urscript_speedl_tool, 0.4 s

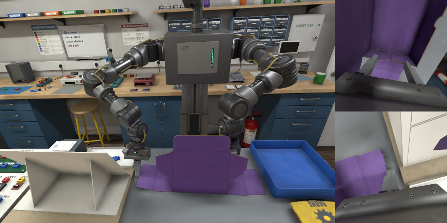R -168 651 635, -5 94 -33, -99 0 16, 0. L 216 591 597, 0 100 2, 9 -2 100, 73. Base. Camera 673, -2 47 88, 100 5 0

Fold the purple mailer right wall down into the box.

speedl(in_tool([0.033, -0.033, -0.094, 0.76, -0.19, 0.15]), a=5) # right
rq_move(255) # right
speedl(in_tool([0.000, 0.000, 0.000, 0.00, 0.00, 0.00]), a=5) # left
rq_move(84) # left
set_base([0.000, 0.000, 0.000])
